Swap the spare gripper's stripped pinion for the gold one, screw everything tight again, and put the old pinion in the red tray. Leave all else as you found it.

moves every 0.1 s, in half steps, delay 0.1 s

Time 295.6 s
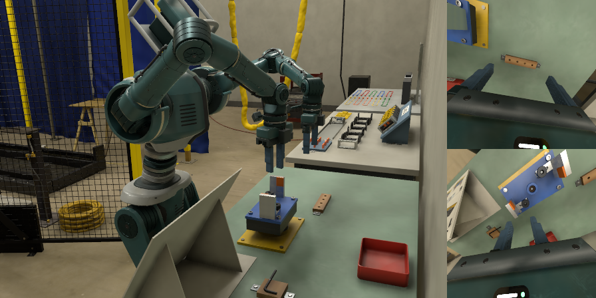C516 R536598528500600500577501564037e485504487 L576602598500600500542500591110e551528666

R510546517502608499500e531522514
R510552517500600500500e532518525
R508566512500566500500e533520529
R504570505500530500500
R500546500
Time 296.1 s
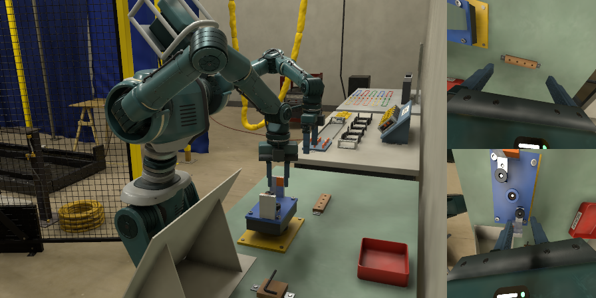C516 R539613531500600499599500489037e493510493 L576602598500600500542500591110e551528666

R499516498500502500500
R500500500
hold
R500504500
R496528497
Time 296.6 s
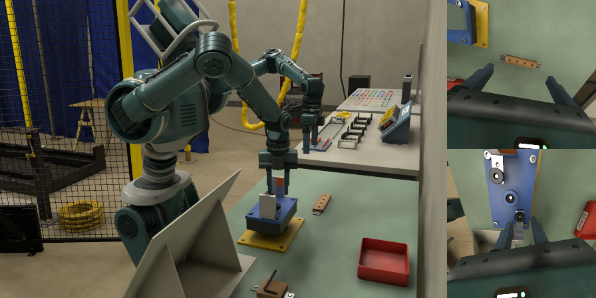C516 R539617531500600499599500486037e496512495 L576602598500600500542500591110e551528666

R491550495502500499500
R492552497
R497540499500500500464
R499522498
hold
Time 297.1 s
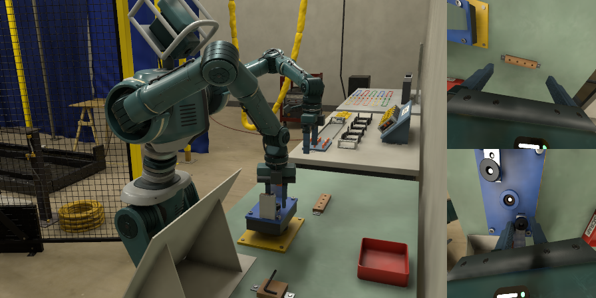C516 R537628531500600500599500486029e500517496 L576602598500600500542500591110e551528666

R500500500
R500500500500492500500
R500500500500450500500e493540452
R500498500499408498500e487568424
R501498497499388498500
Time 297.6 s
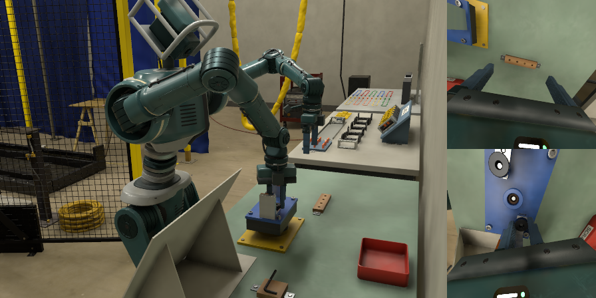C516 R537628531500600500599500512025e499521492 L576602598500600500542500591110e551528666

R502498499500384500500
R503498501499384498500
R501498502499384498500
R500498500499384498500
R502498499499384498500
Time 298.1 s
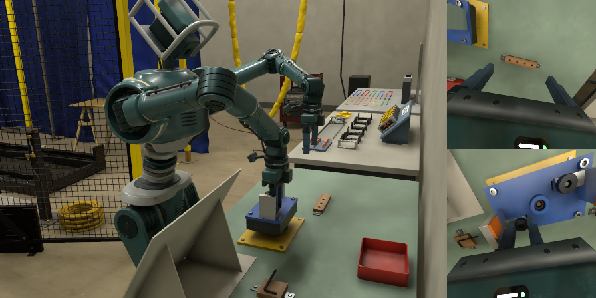C516 R537628531500600500536500593025e498531483 L576602598500600500542500591110e551528666

R502498499499384498500e499512494
R502498499499384498500
R502498499499384498500
R502498499499384498500
R502498499499384498500e497506495
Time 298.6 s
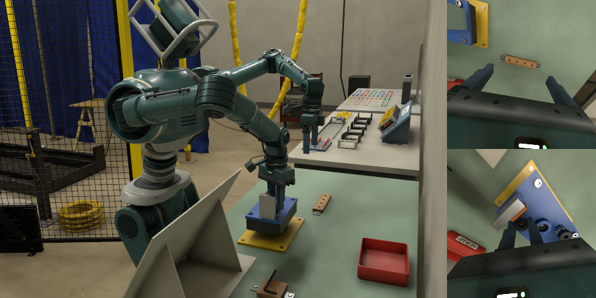C516 R537628530500600500433500575025e497535480 L576602598500600500542500591110e551528666

R502498499499384498500
R503498501499384498500
R503498501499384498500
R502498499499382498500e499506498
R502498499501382497500
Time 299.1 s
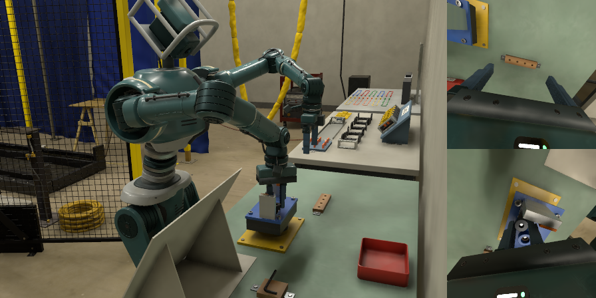C516 R537628530499600500403499475025e497538479 L576602598500600500542500591110e551528666

R502498499501384497500
R503498501499384498500e499502498
R503498501499384498500
R503498501499384498500
R503498501499384498500
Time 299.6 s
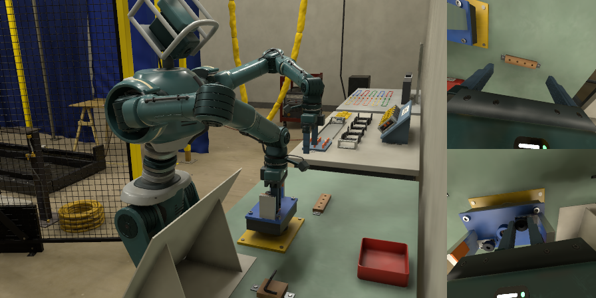C516 R537628530499600500478500402025e496539478 L576602598500600500542500591110e551528666

R503498501499390498500e500500500
R502498499501432497500
R502498499501476497500
hold
hold
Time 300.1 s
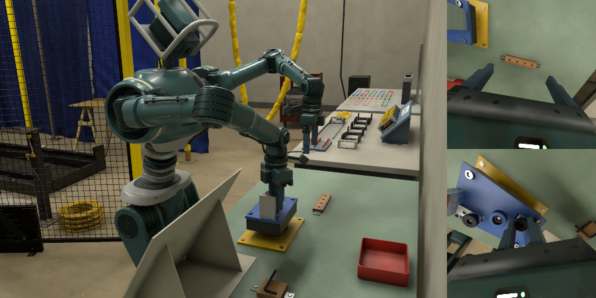C516 R537628530500600500540500408025e496540477 L576602598500600500542500591110e551528666

R503498501500500500510
R503498501500500500506
hold
hold
R497502499500508500500
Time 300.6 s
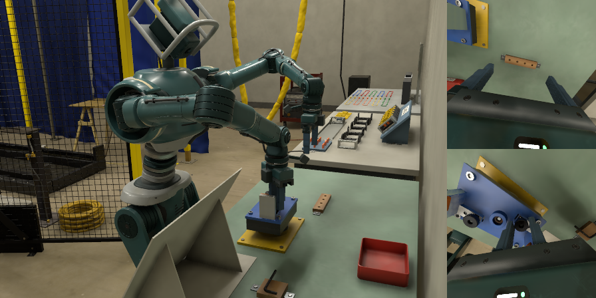C516 R538627531500600500540500409031e496540477 L576602598500600500542500591110e551528666

R497500499500550500500
R499500498500594500500
R500500500500612500500e502492504
R500500500503616501500
R500500500503616501500
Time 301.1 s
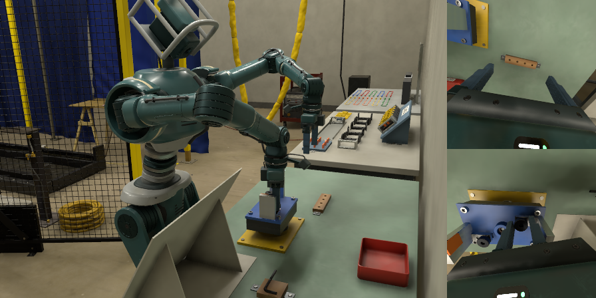C516 R537627530500600500473500404031e496539478 L576602598500600500542500591110e551528666

R500500500501616502500e503490505
R500500500500616500500
R500500500500616500500
R498500501503616501500
R500500500503616501500e500486504
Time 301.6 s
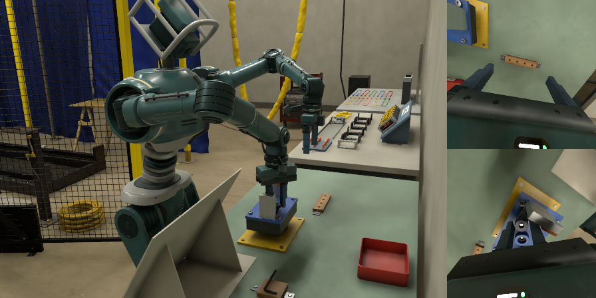C516 R537628530500600500402500480031e496538478 L576602598500600500542500591110e551528666

R500500500500616500500
R501500502500616500500
R501498502502616499500
R500500500503616501500
R499500498501616502500e502484508
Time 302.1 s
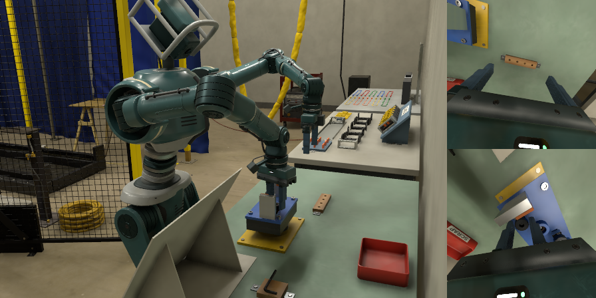C516 R537627530501600500437500578031e497535480 L576602598500600500542500591110e551528666

R500500500501618502500
R501500502500618500500
R500500500501616502500
R499500498503616501500
R500500500500616500500e503480512
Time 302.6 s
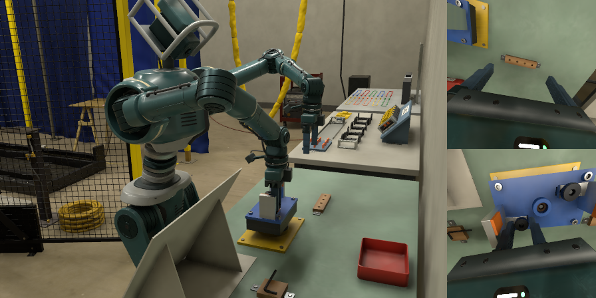C516 R537627530500600500541500591031e497532482 L576602598500600500542500591110e551528666

R498500501500616500500
R501500502501616502500
R500500500501616502500e503480516
R500500500500608500469
R498500501500568500500
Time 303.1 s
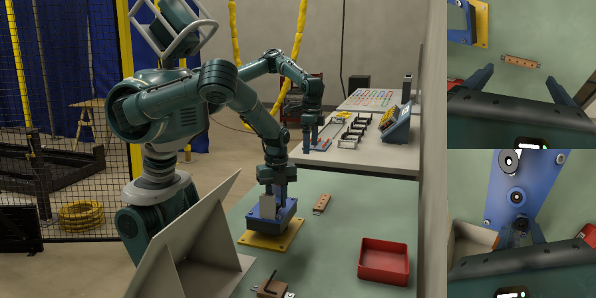C516 R537627530500600500600500506030e498527486 L576602598500600500542500591110e551528666

R500500500
hold
R500500500500492500500
R500500500500452500500
R500500500500408500500
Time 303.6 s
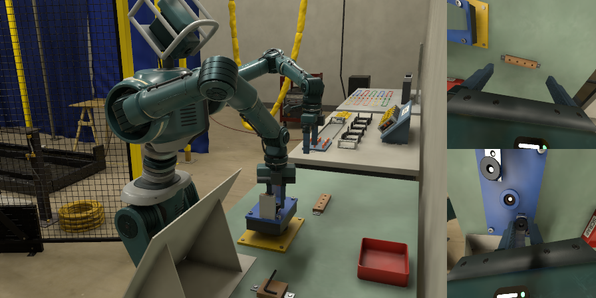C516 R537627530500600500600500493026e499525487 L576602598500600500542500591110e551528666

R500498500500388500500
R500498500499384498500
R500498500499382498500e498512490
R500498500499384498500
R500498500499384498500
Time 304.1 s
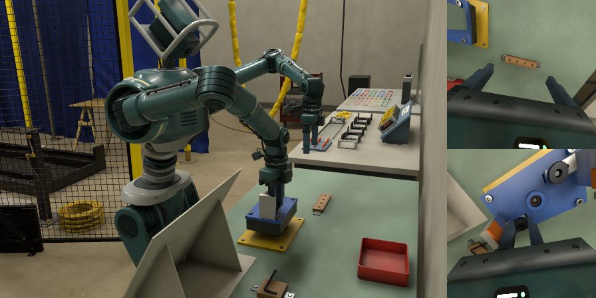C516 R537627530500600500555500583026e498530483 L576602598500600500542500591110e551528666

R500498500499384498500
R502498499499384498500
R502498499499384498500e497508495
R502498499499384498500
R502498499499382498500
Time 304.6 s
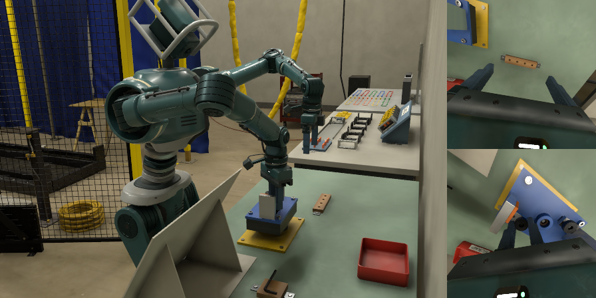C516 R537627530500600500451500587026e497534480 L576602598500600500542500591110e551528666

R502498499499382498500
R502498499499384498500
R502498499499384498500e499504498
R502498499499384498500
R502498499498384496500
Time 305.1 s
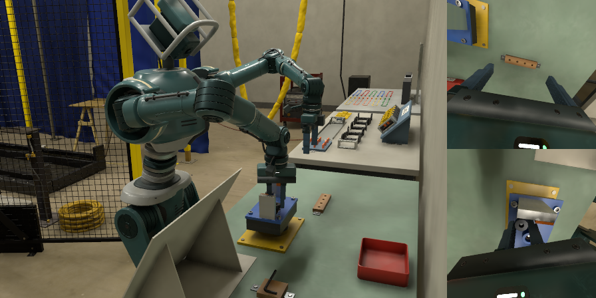C516 R537627530499600500400499496026e496537479 L576602598500600500542500591110e551528666

R502498499498384496500
R502498499499384498500e499502498
R502498499499384498500
R503498501499382498500
R503498501499382498500
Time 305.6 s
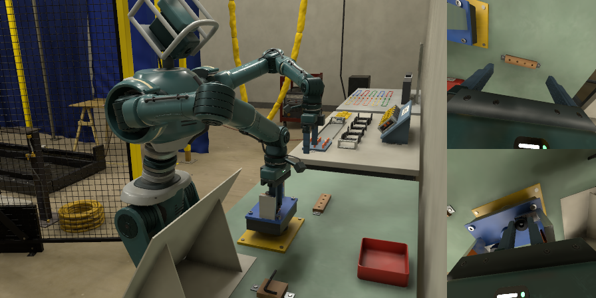C516 R537627530500600500457499410026e496539478 L576602598500600500542500591110e551528666

R503498501501384497500e499504498
R502498499501392497500
R502498499499432498500
R502498499499476498500
hold
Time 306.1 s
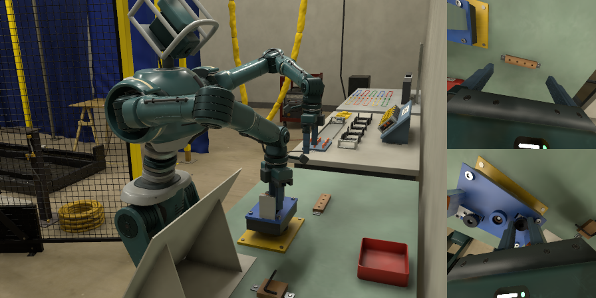C516 R537627530500600500540500408026e496540477 L576602598500600500542500591110e551528666

hold
R502498499500500500510
R502498499500500500506
R500500500
hold
R498500501500528500500
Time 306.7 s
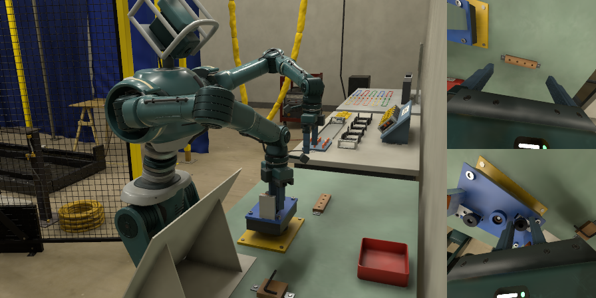C516 R537627530500600500540500409032e496540477 L576602598500600500542500591110e551528666

R500500500500574500500
R500500500500604500500e503492505
R500500500503614501500
R500500500503616501500
R500500500501618502500e503490505
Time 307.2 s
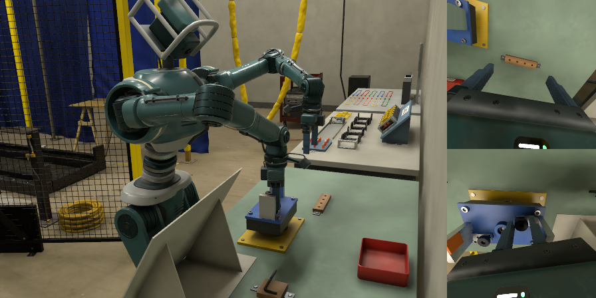C516 R537627530500600500474500404032e496539477 L576602598500600500542500591110e551528666

R498500501501616502500
R501500502500616500500
R500500500500616500500
R500500500502616499500e499488503
R500500500503616501500
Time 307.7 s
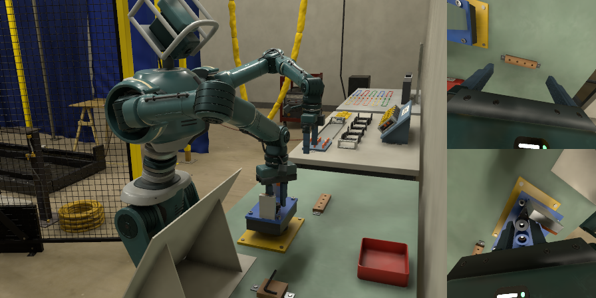C516 R537627530500600500402500480032e496538478 L576602598500600500542500591110e551528666

R500500500501616502500
R500500500501616502500e503488507
R500500500500616500500
R500500500500616500500
R498500501502616499500
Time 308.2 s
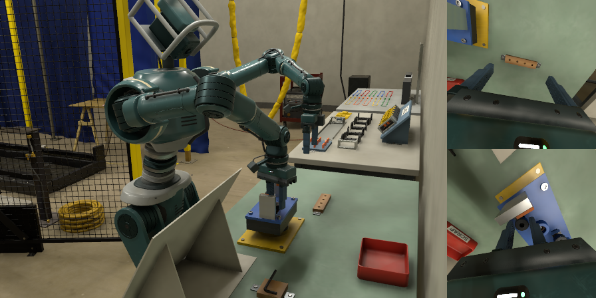C516 R537627530500600500437500578032e497534480 L576602598500600500542500591110e551528666

R500500500502616499500e502484508
R500500500501618502500
R500500500501618502500
R500500500501616502500
R500500500503616501500e504484514
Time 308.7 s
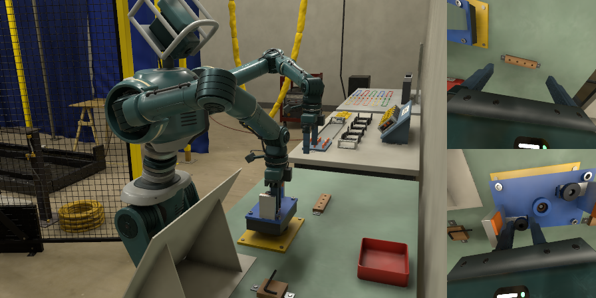C516 R537627530500600500531500595032e497531482 L576602598500600500542500591110e551528666

R500500500500616500500
R498500501500616500500
R500500500501616502500
R500500500503590501468
R500500500500544500500
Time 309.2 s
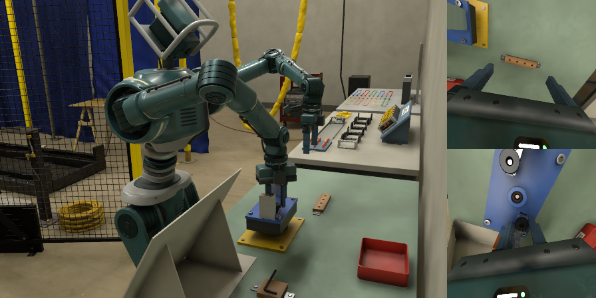C516 R537627530500600500600500506032e498527485 L576602598500600500542500591110e551528666

R500500500
hold
R500500500500472500500
R500500500500426500500
R500500500499394498500
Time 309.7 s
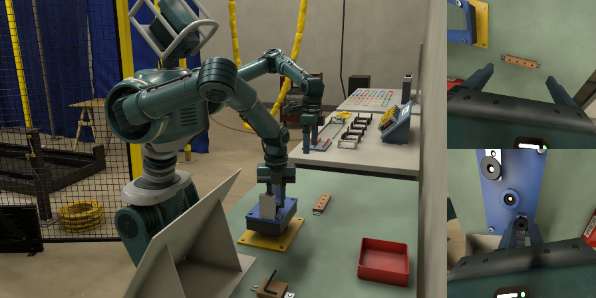C516 R537627530500600500600500494026e498526486 L576602598500600500542500591110e551528666

R500500500499386498500e498512490
R500500500499384498500
R500500500497384499500
R500500500497384499500
R500500500500384500500
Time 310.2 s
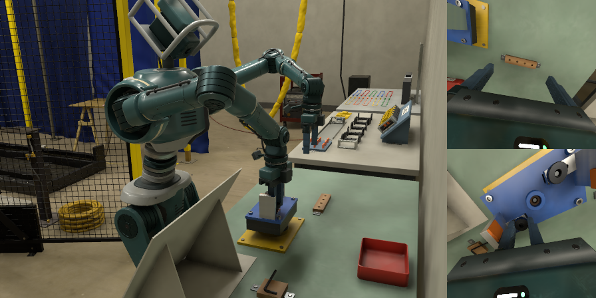C516 R537627530500600500555500583026e497531482 L576602598500600500542500591110e551528666

R502500499500384500500
R502500499499384498500e497508495
R500500500499382498500
R500498500499382498500
R502498499499384498500
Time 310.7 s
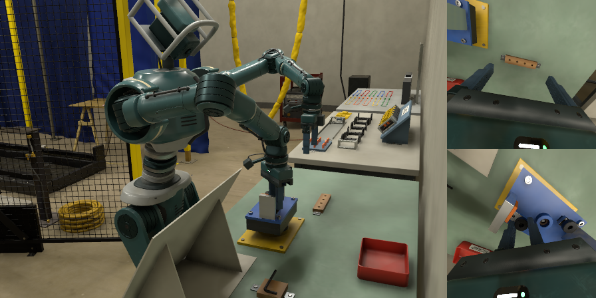C516 R537627530500600500451500587026e497534480 L576602598500600500542500591110e551528666

R502498499499384498500e497506495
R502498499499384498500
R502500499499384498500
R502500499499384498500
R502500499499384498500e498502496
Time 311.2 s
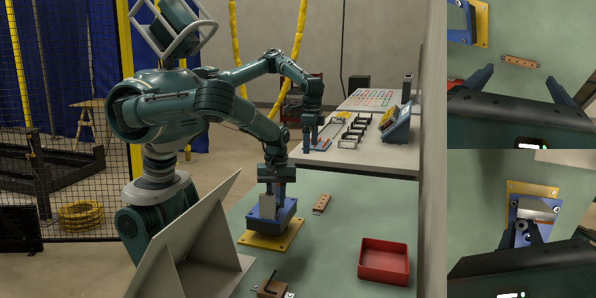C516 R537627530499600500400499496026e496537478 L576602598500600500542500591110e551528666

R502500499499384498500
R502500499499384498500
R502500499501384497500
R502500499501382497500e496500495
R503500501499382498500
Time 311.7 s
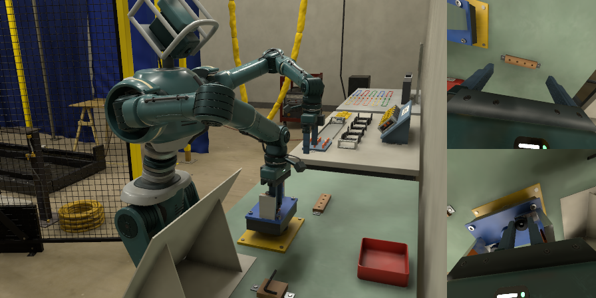C516 R537627530499600500457500410026e496539477 L576602598500600500542500591110e551528666

R503500501499384498500
R503498501501410497500
R502498499501456497500
hold
hold
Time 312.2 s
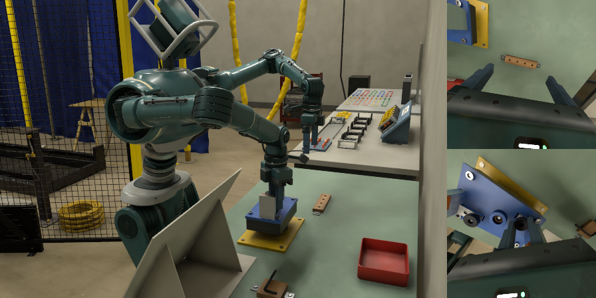C516 R537627530500600500540500408026e495540477 L576602598500600500542500591110e551528666

R502498499500500500510
R502498499500500500506
hold
hold
R500500500
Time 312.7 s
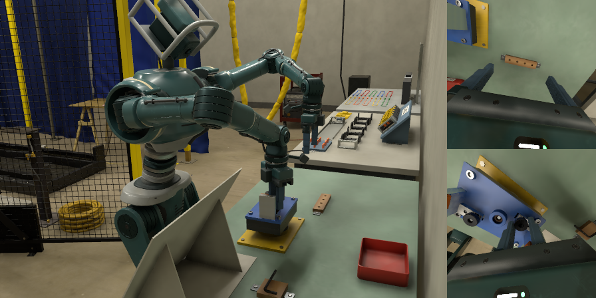C516 R537627530500600500540500409031e495541477 L576602598500600500542500591110e551528666

hold
R498500501500508500500
R498500501500550500500
R500500500500592500500e502492504
R500500500501612502500
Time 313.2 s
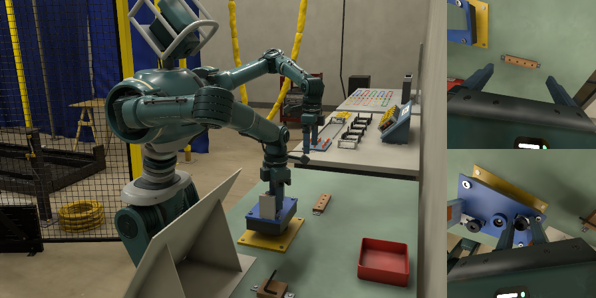C516 R537627530500600500516500401032e495540477 L576602598500600500542500591110e551528666

R500500500503616501500
R500502500503616501500e502492504
R500502500501616502500
R500500500500616500500
R500500500500618500500
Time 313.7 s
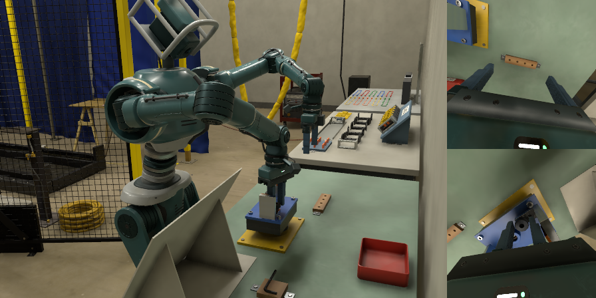C516 R537627530500600500420500440032e496538478 L576602598500600500542500591110e551528666

R500498500503618501500e499488503
R500500500503616501500
R500500500500616500500
R498500501501616502500
R500500500503616501500e503490507
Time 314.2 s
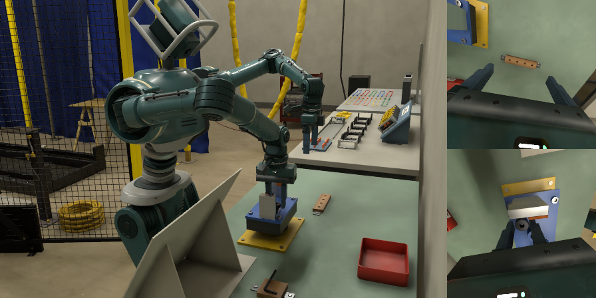C516 R537627530500600500410500544032e496536479 L576602598500600500542500591110e551528666

R500500500500616500500
R500500500500616500500
R500500500501616502500
R500500500503616501500e502484510
R500500500502616499500
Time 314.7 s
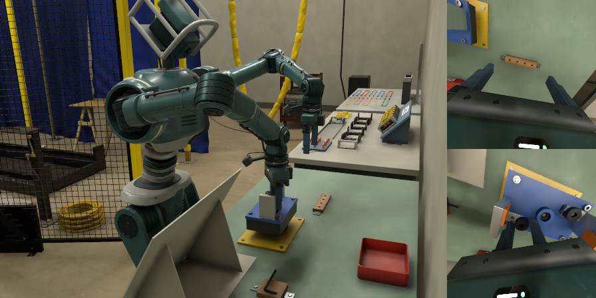C516 R537627530500600500498500600032e497534480 L576602598500600500542500591110e551528666

R500500500500616500500
R500500500501616502500
R500500500501616502500
R500500500501616502500e506482517
R501500502500616500500
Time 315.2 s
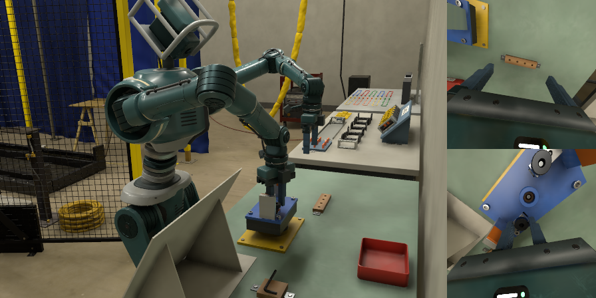C516 R537627530500600500588500548032e497529483 L576602598500600500542500591110e551528666

R500500500500608500469
R498500501503568501500
R500500500500524500500
R500500500500504500500
R500500500500492500500
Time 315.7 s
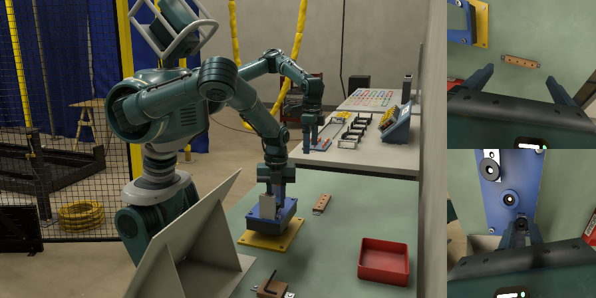C516 R537627530500600500599500486026e498526486 L576602598500600500542500591110e551528666

R500500500500450500500
R500500500500406500500
R500498500500388500500
R500498500499386498500
R500498500499384498500e498514492
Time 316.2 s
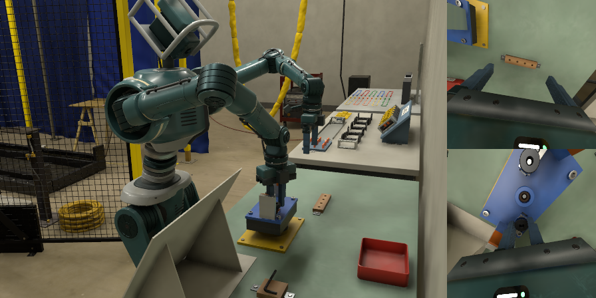C516 R537627530500600500585500552026e498529483 L576602598500600500542500591110e551528666

R502498499497384499500
R502498499499384498500
R502498499499384498500
R500498500499382498500e497508495
R502498499499382498500
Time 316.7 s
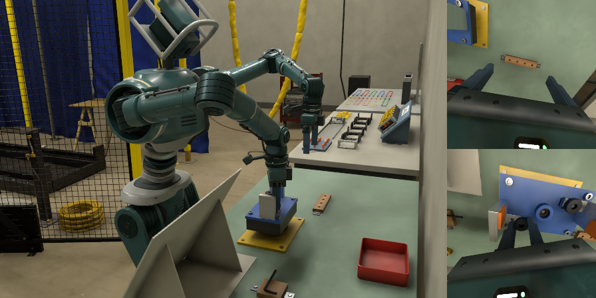C516 R537627530500600500504500600026e497533481 L576602598500600500542500591110e551528666

R502498499499384498500
R502498499499384498500
R502498499499384498500e498504496
R502498499498384496500
R502498499498384496500
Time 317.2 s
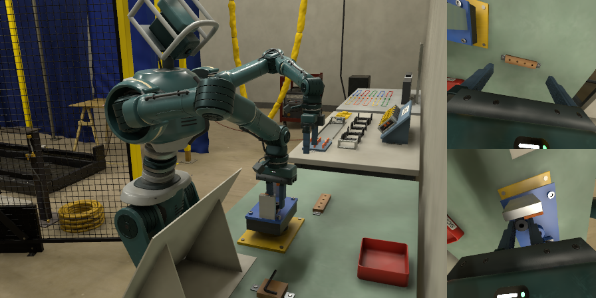C516 R537627530499600500408499539026e496536479 L576602598500600500542500591110e551528666

R502498499499384498500
R502498499499384498500e498506496
R503498501499384498500
R503498501499382498500
R503498501501382497500e498506496
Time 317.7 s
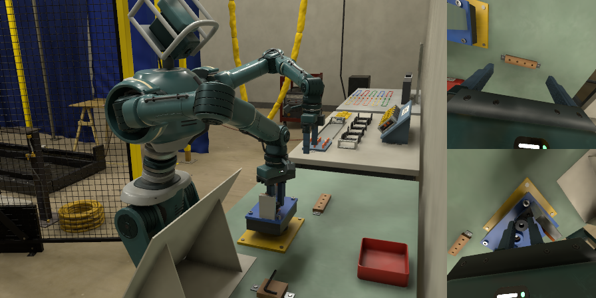C516 R537627530499600499423499436026e496538478 L576602598500600500542500591110e551528666

R502498499501384497500
R500498500499384498500
R500498500499384498500e499504498
R500498500499392498500
R500498500500432500500
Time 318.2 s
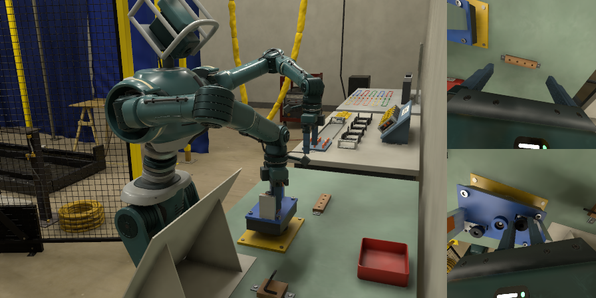C516 R537627530500600500521500402026e496540477 L576602598500600500542500591110e551528666

R500498500500476500500
hold
hold
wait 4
R500498500500500500510
R500496500500500500506
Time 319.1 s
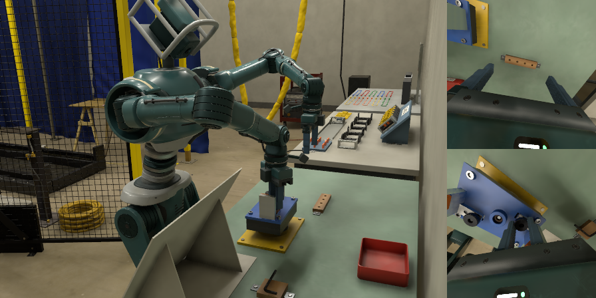C516 R537627530500600500540500408026e495540477 L576602598500600500542500591110e551528666

hold
R500500500
R500502500500526500500
R498502501500572500500
R498500501501604502500e503492505
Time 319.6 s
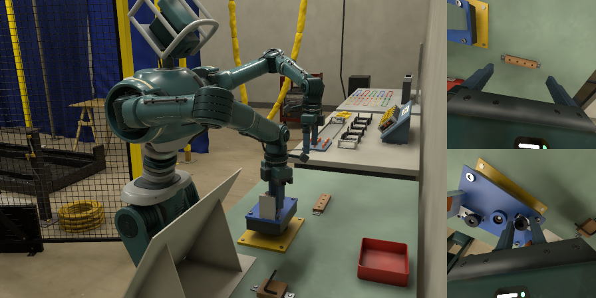C516 R537626530500600500532500405032e495540477 L576602598500600500542500591110e551528666

R500500500503614501500
R501500497502616499500
R499500498501616502500e502492504
R500500500501616502500
R500500500500616500500
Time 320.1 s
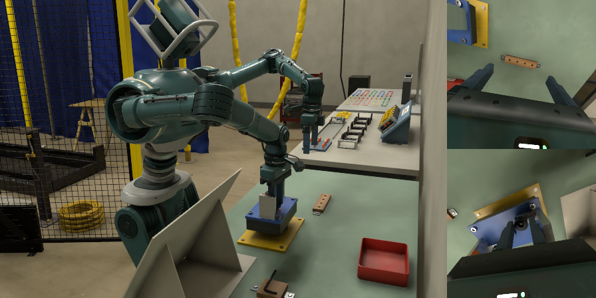C516 R537626530500600500435500424032e496538477 L576602598500600500542500591110e551528666

R500500500502616499500e499488503
R500500500502616499500
R498500501501616502500
R498500501501616502500
R500500500502616499500e503490507
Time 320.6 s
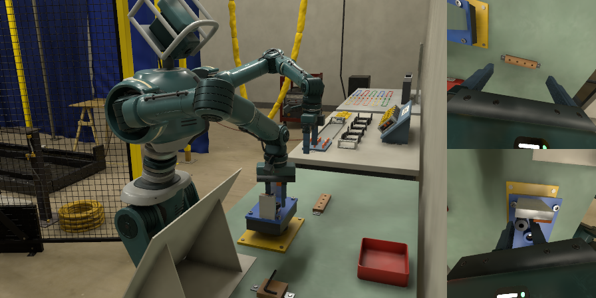C516 R537626530500600500403500523032e496536479 L576602598500600500542500591110e551528666

R500500500502616499500
R500500500501616502500
R500500500501618502500e502484508
R500500500500618500500
R500500500500616500500
